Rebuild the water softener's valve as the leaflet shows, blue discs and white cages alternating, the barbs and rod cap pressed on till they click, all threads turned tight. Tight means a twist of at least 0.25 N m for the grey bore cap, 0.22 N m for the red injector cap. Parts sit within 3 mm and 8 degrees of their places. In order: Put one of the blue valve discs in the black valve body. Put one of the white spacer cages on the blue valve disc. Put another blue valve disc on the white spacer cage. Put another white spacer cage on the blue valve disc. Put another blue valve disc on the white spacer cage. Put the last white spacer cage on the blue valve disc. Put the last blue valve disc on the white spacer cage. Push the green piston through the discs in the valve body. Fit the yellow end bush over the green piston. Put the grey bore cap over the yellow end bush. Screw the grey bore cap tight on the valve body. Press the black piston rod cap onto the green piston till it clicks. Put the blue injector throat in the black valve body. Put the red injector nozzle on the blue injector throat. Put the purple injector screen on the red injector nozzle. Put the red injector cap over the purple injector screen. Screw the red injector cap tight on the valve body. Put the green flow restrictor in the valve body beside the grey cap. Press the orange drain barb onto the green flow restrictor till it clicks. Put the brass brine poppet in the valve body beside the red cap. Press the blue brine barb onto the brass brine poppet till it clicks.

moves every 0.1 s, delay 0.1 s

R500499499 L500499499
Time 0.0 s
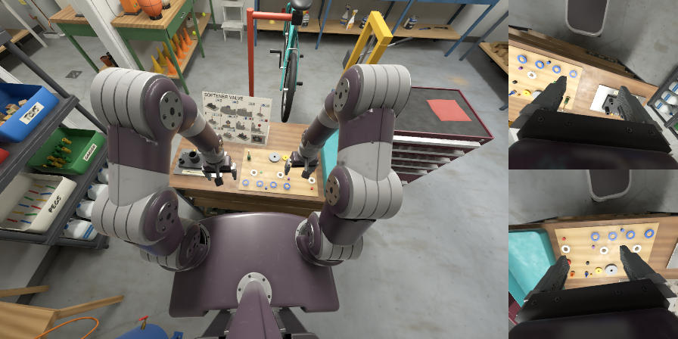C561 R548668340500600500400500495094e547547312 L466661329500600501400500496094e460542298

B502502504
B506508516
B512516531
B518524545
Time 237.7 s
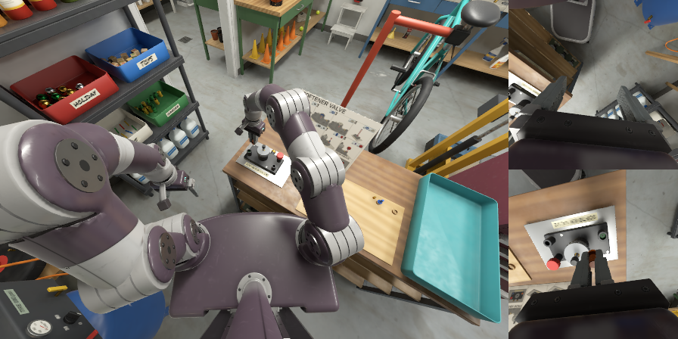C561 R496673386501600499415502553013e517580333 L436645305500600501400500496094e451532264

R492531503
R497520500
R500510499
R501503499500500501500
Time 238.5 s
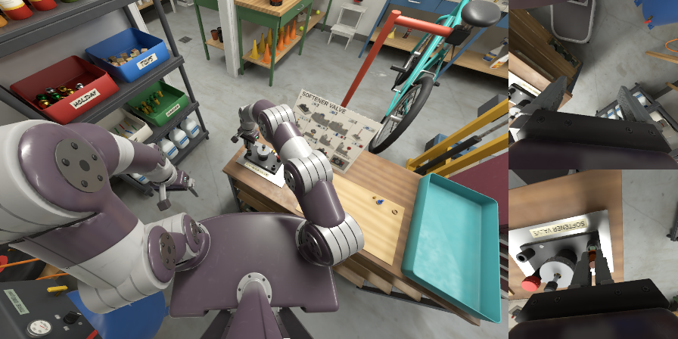C561 R492685387500600500415500553013e515588335 L436645305500600500400500496094e451532264

hold
R502499498
hold
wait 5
R501503499
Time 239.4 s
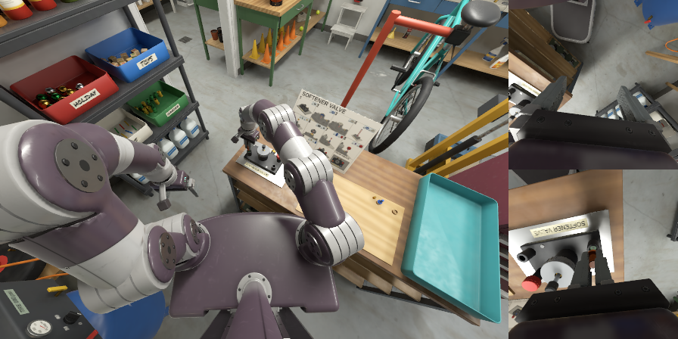C561 R493685387500600500415500553013e515588335 L436645305500600500400500496094e451532264

R501508499
R501510499
R501509500
R501508499
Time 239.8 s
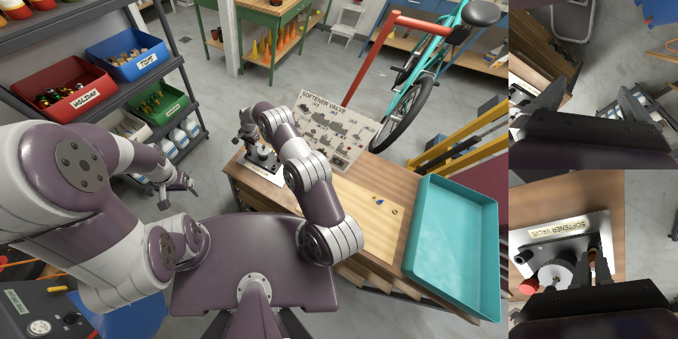C561 R493688387500600500415500553013e515591336 L436645305500600500400500496094e451532264

R501507499
hold
R500501499
hold
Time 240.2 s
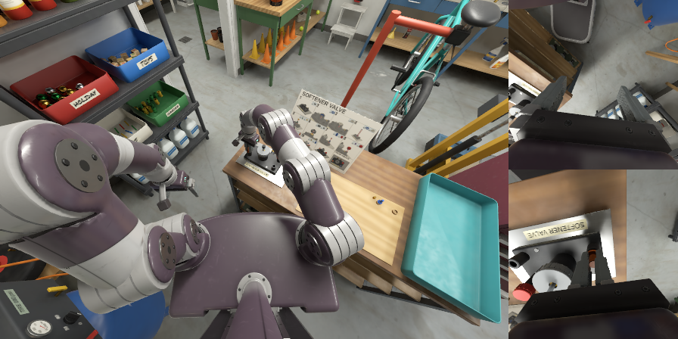C561 R493691387500600500415500553013e515593336 L436645305500600501400500496094e451532264

R501499499
hold
R501503499
R500506499
R500510499
R500513499
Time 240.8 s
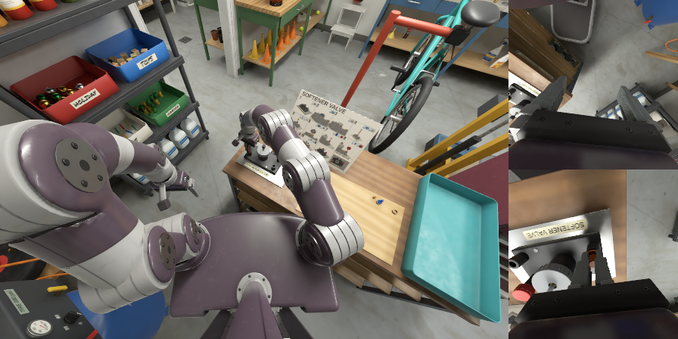C561 R492691388500600500415500553013e514594337 L436645305500600501400500496094e451532266

hold
R501513499
hold
hold
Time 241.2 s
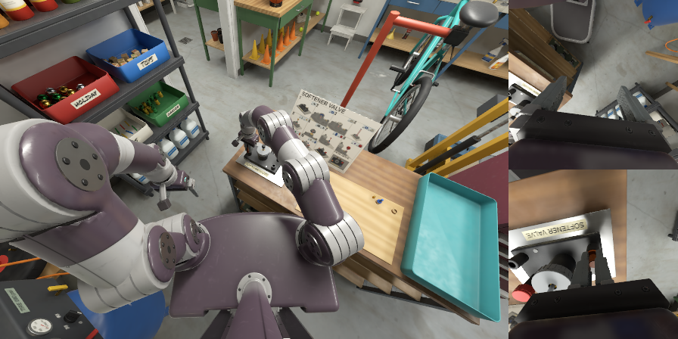C561 R492692388500600501415500553013e514594338 L436645305500600501400500496094e451532266

R501508499
R501504499
R501500499
R500496499
R500495499
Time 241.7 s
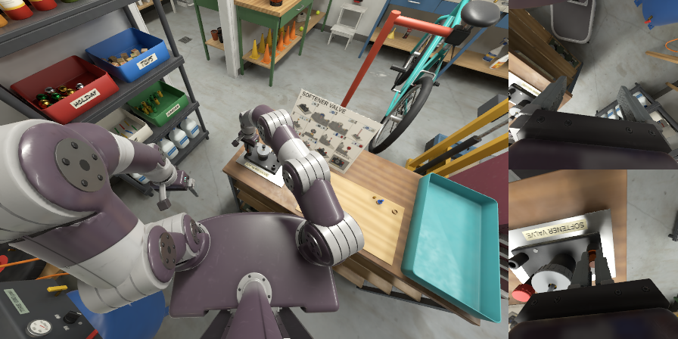C561 R493691387500600501415500553013e515593336 L436645305500600500400500496094e451532265

hold
hold
R500495499500500500510
hold
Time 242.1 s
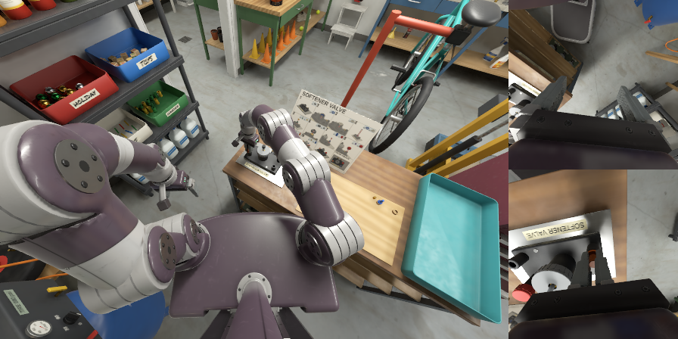C561 R492691387500600500415500553013e514593335 L436645304500600500400500496094e451532264

hold
hold
hold
hold
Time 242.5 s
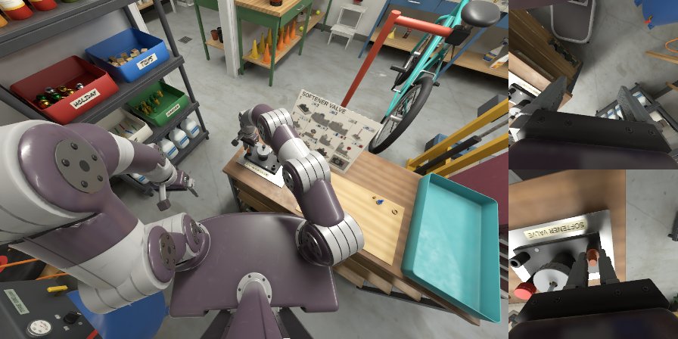C561 R492690387500600501415500553023e514592336 L436645305500600501400500496094e451532265

hold
hold
R501493499
R502484499
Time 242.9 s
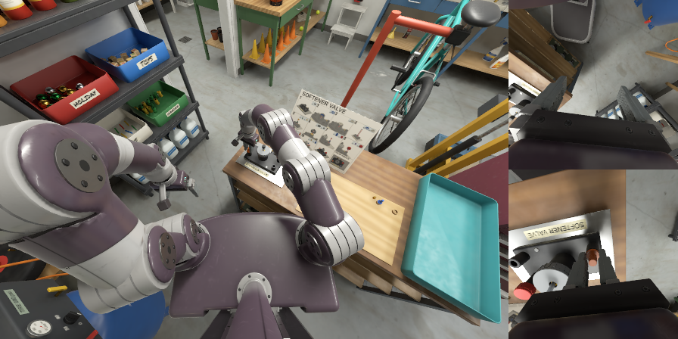C561 R492691387500600500415500553023e514592336 L436645304500600500400500496094e451532264

R504471498
R507461496500499500500
R516457493500497500500
R527461489499496500500
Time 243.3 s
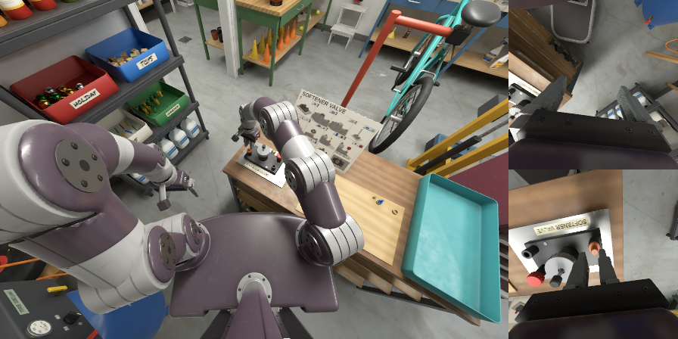C561 R495677386500600501415500552023e518578332 L436645304500600500400500496094e451532264

R540472483499493500500
R550484480500491500500
R557494477499489500500
R560500476499488499500
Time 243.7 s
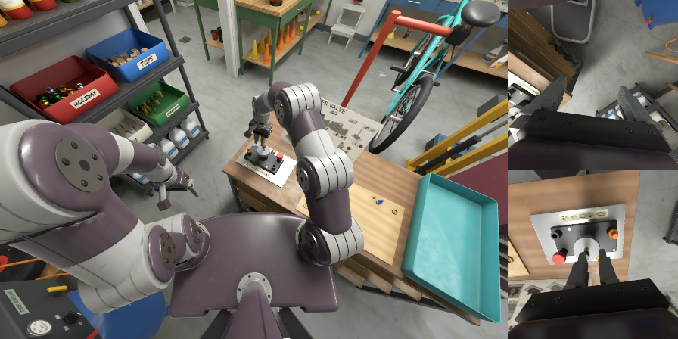C561 R509668381500600501410499544023e526567329 L436645305500600500400500496094e451532265

R560505475499489499500e531483495 Le500500500
R560508475500489499500e532487497
R560510475500489499500
R559511475500489499500
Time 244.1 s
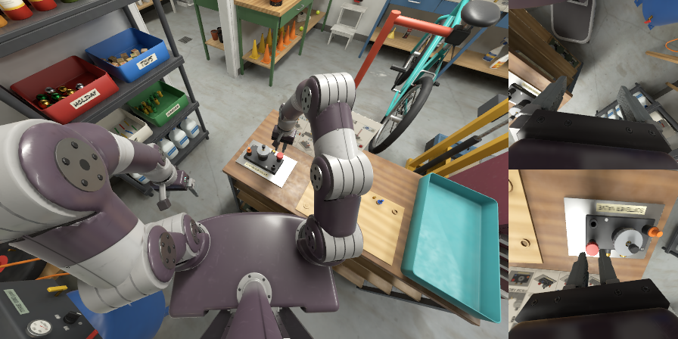C561 R534669371499600501404499528023e539559326 L436645305500600500400500496094e451532265

R559512475499489499500
R559512475499489499500
R558512475500489499500
R558512476500489499500
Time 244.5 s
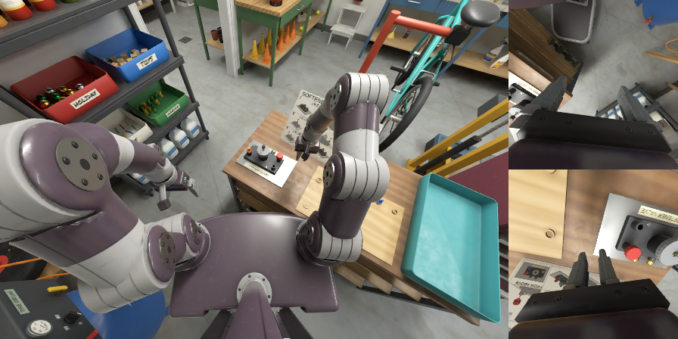C561 R562675360499600500401499510023e558559324 L436645305500600501400500496094e450532265

R558512475500489499500
R559512475500489499500
R559512475500489499500
R558512476500489499500
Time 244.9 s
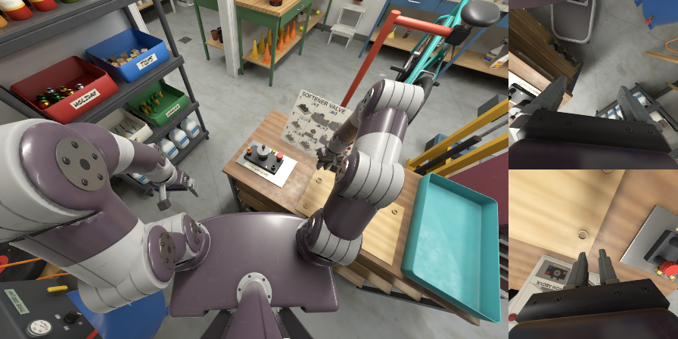C561 R584680352499600500400499496023e571562322 L435645305500600501400500496094e450532265

R558512476500489498500
R558512476500489498500
R558512476500489499500
R558513476500489499500
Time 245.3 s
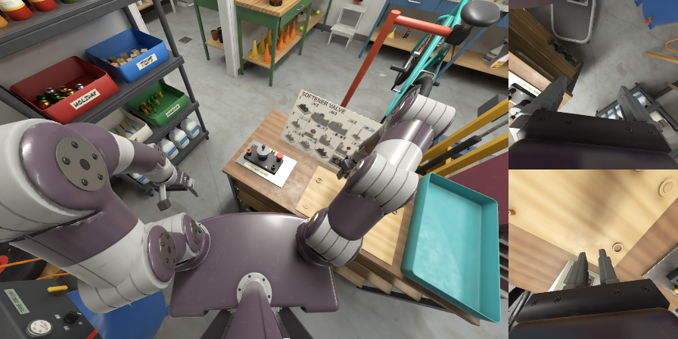C561 R609685342499600500402499479023e587567316 L435645305500600501400500496094e450532265

R558512476500489498500
R558512476500489498500
R556512477500490499500
R552512479500490499500
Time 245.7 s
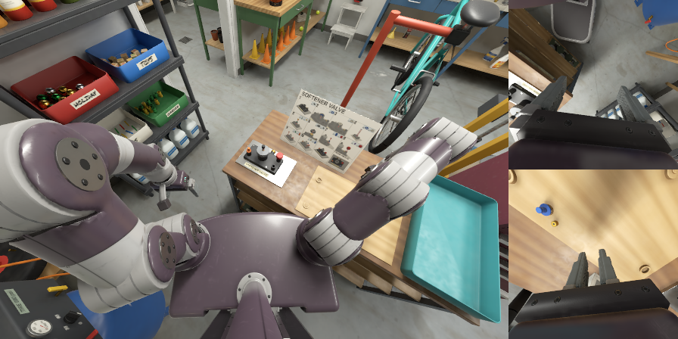C561 R636691331499600500407499462023e605579307 L435645305500600501400500496094e450532265

R541514483500492498500
R529516488500495498500
R515516493500497499500
R506514496
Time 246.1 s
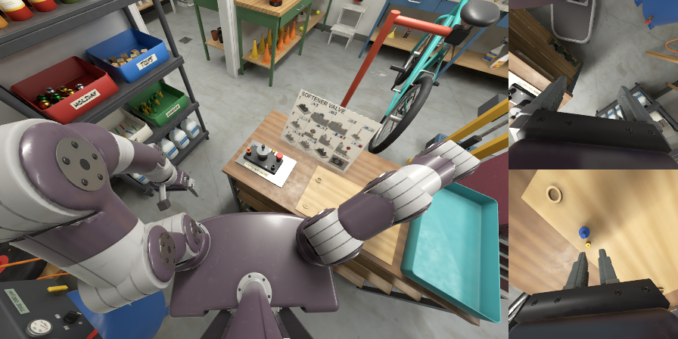C561 R652698325499600500412499453023e612590303 L435645305500600501400500496094e450533265

R501508498
hold
hold
hold
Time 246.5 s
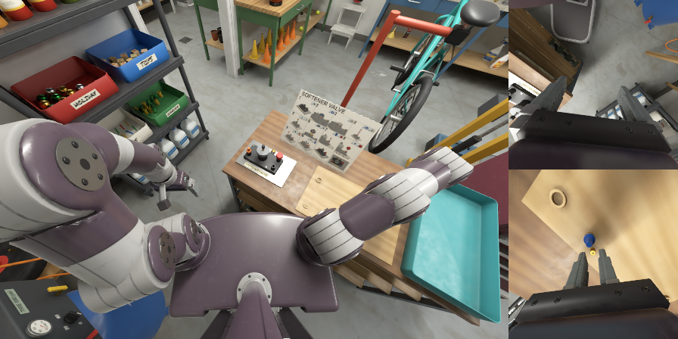C561 R653701325500600500412500453023e613592303 L435645305500600501400500496094e450532265

hold
R498499500
hold
R498499500
hold
R499499500
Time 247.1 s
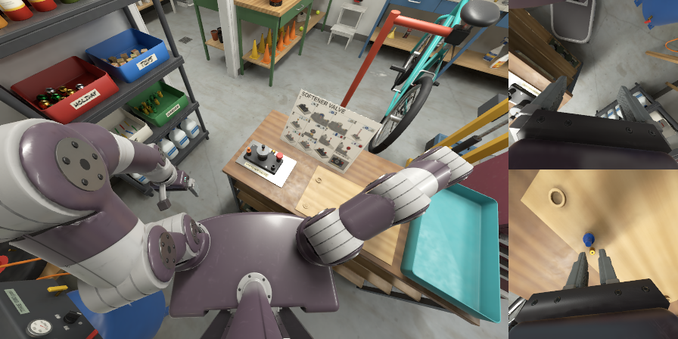C561 R653701325500600500412500452023e612591303 L435645305500600501400500496094e450532265

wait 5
R499502500
R500506500
R500510500
R500512500
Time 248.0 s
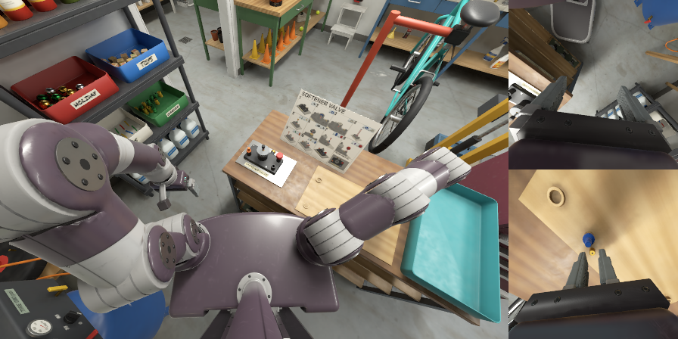C561 R653703325500600500412500452023e613594303 L435645305500600501400500496094e450533265

R499511499
R500508499
hold
R499500500
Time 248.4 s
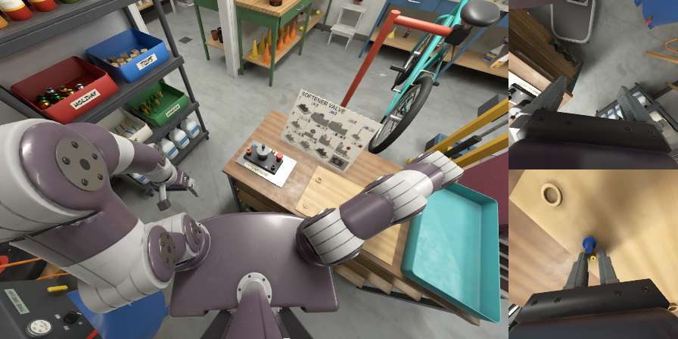C561 R653707325500600500412500452023e613597303 L435645305500600501400500496094e450532265

hold
R499499500500500500486
hold
hold
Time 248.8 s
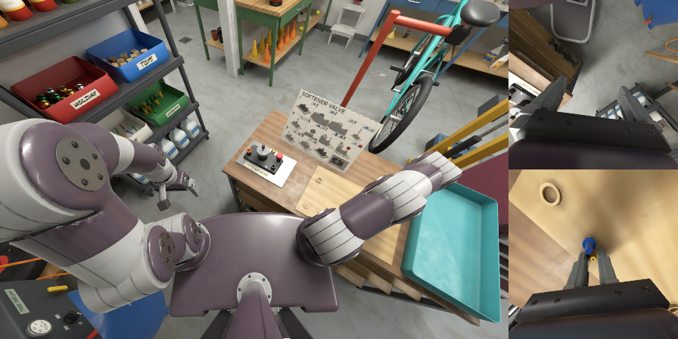C561 R653707325500600500412500452011e613598304 L435645305500600501400500496094e450532265

hold
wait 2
R499493499
R498486499
R493480501500501499500
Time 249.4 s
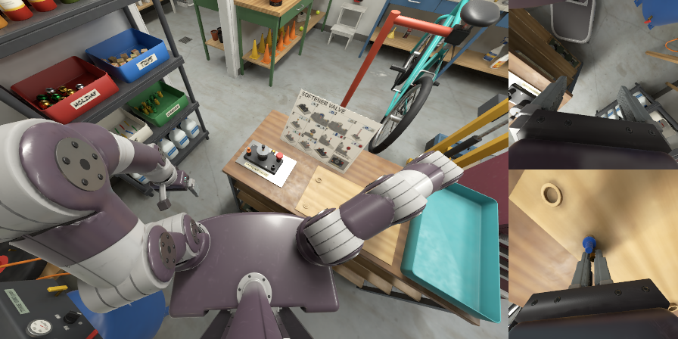C561 R653706325500600500412500453011e613597303 L435645305500600501400500496094e450533265

R486477504500503500500
R473479508500506500500
R461484511500509500500
R451487514500512500500
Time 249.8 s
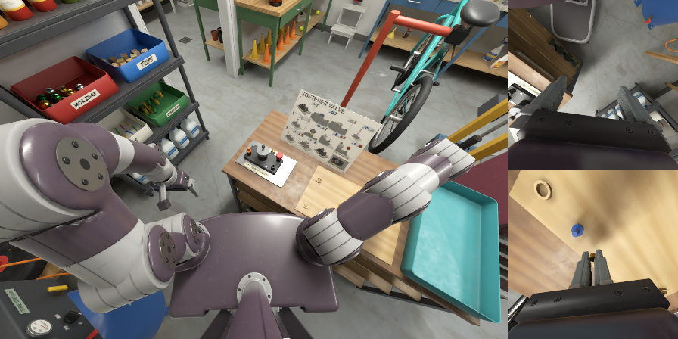C561 R645698328501600500409501458011e609587305 L435645305500600501400500496094e450533265

R444487516499513501500
R442486517499514501500
R442486517500514501500
R441486516500514501500
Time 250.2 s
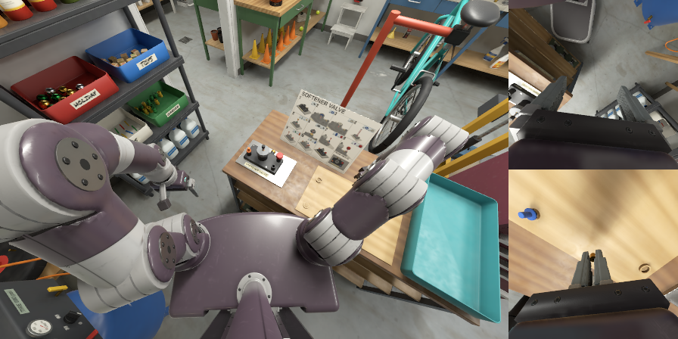C561 R622692335501600500403501477011e598576312 L435645305500600500400500496094e450533265

R441486516500514501500
R442487517500514501500
R441488517500513501500
R441490517500514501500
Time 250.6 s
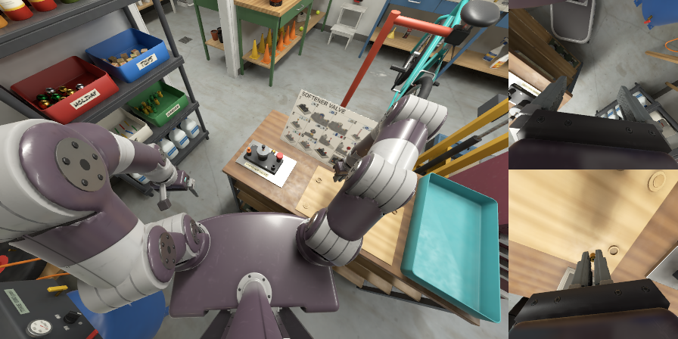C561 R597687342501600500400501497011e583567318 L435645305500600500400500496094e450532265

R441493517500514501500
R441495518500514501500
R440496518500514501500
R440496518501514502500
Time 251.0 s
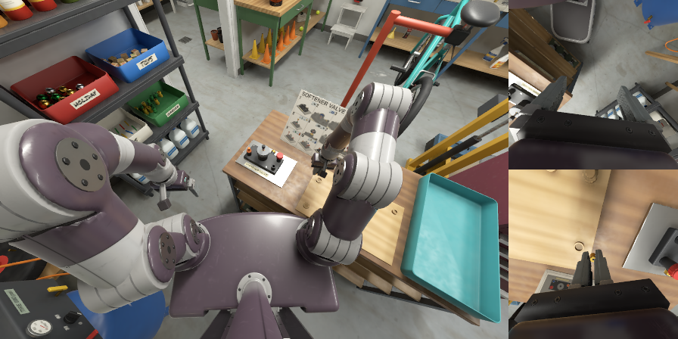C561 R572684350502600499402502517011e566563323 L435645305500600500400500496094e450532265

R441497518501514502500
R441497517500514501500
R441497517500514501500
R444497517500514501500
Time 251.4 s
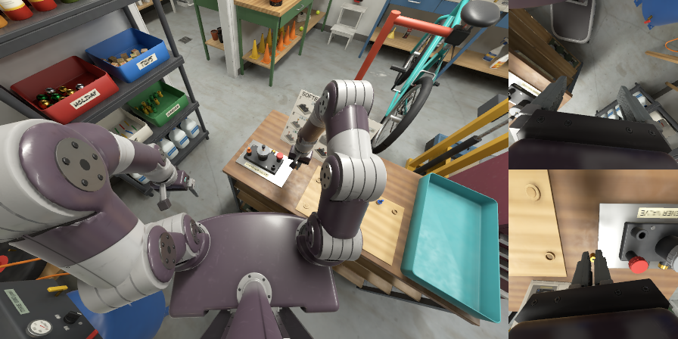C561 R547683357501600499407502537011e548563327 L436645305500600500400500496094e450532265

R449498515500512501500
R461503511501509502500
R473509508501506502500
R485512505
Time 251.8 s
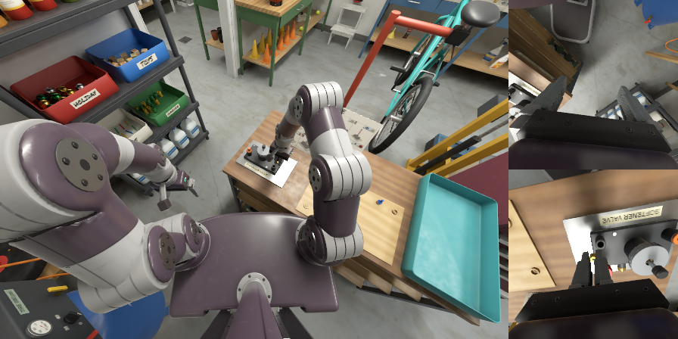C561 R528684363501600500414501551011e535566328 L436645305500600500400500496094e451532265

R494512502
R499508499
hold
hold
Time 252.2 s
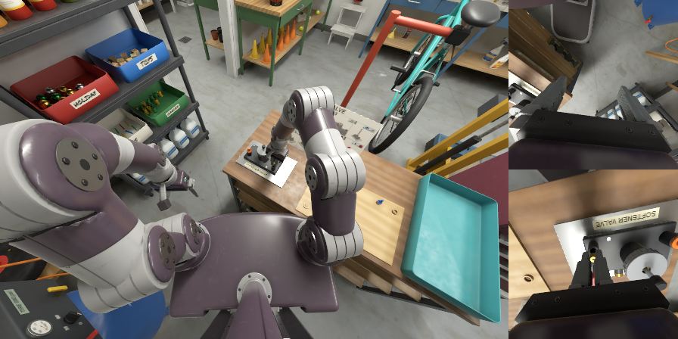C561 R525688363500600500415500553011e532570330 L436645305500600500400500496094e451532265

hold
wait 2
R501499500
hold
R501499499
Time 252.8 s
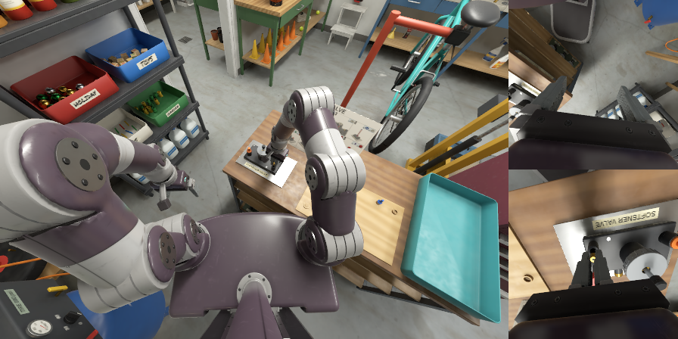C561 R525688364500600500415500552011e532570330 L436645305500600500400500496094e451532265

hold
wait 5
R500502498
R500506498
R499508498
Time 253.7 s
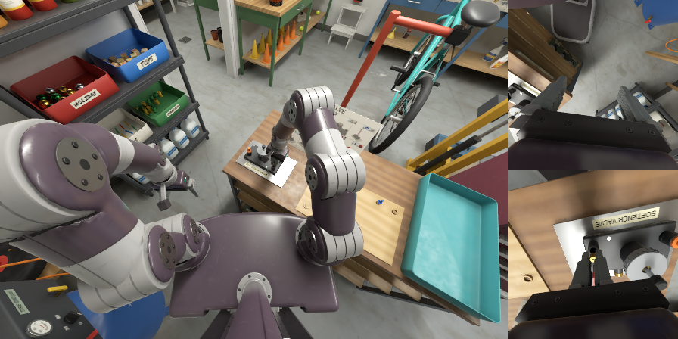C561 R526689363500600500415500552011e532571331 L436645305500600500400500496094e451532265

R499508499
R500507498
R500505498
R500502499
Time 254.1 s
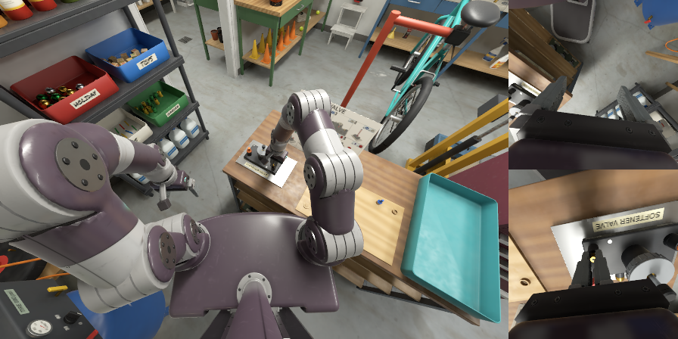C561 R525692363500600500415500552011e532574332 L436645305500600500400500496094e451532265

hold
hold
R501499499500500500510
hold
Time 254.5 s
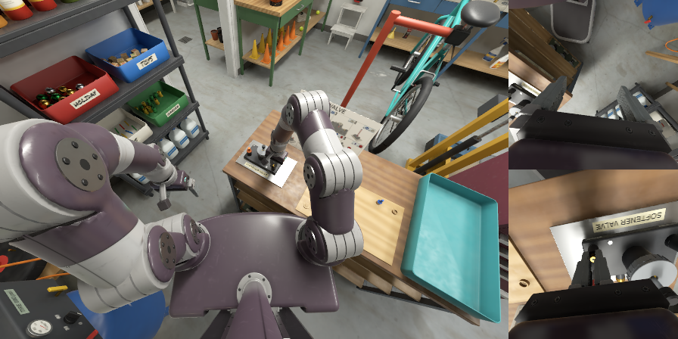C561 R525693363500600500415500552019e532574332 L436645305500600500400500496094e451532265

hold
hold
hold
hold
R500493499
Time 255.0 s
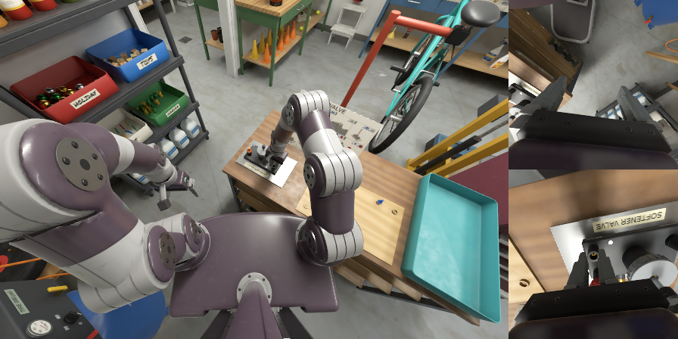C561 R525693363500600500415500552021e532574332 L436645305500600500400500496094e451532265

R501486499
R505483498
R510485495
R520490492
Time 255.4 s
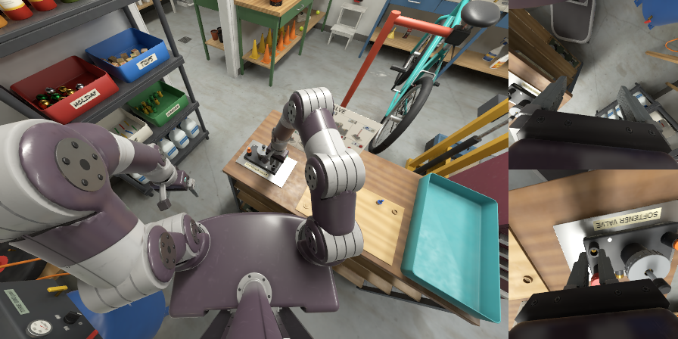C561 R527688363500600500415500552021e534569330 L436645305500600500400500496094e451532265

R532495488e519490500 Le500500499
R545497484
R554496481
R560496478
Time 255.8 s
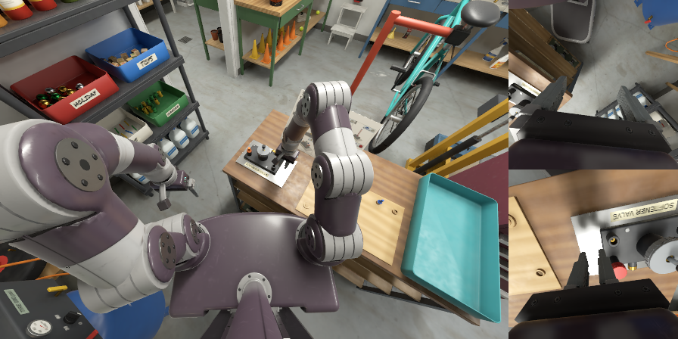C561 R539686359499600500415499552021e541566329 L436645305500600500400500496094e451532265

R561496478
R561496478
R561495478
R561496478
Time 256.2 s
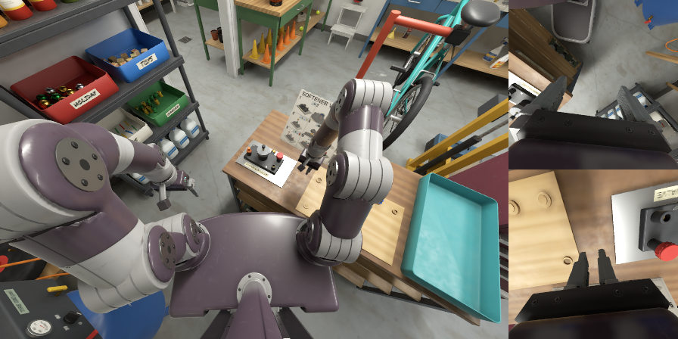C561 R568684349499600500415499552021e564562324 L435645305500600501400500496094e450532265

R561497478
R562499478
R562501478
R561504478
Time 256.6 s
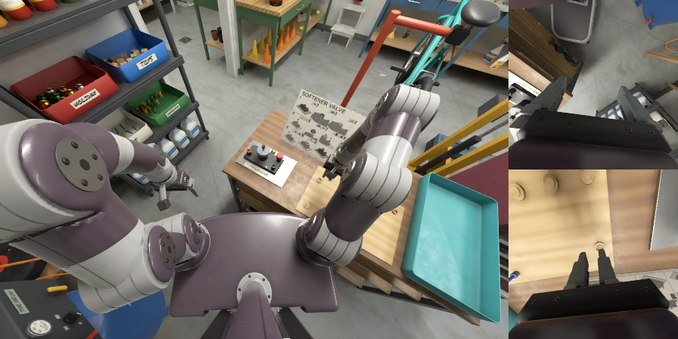C561 R594683340499600500415499552021e582563316 L435645305500600501400500496094e450532265

R561505479
R561506479
R561506479
R561507479
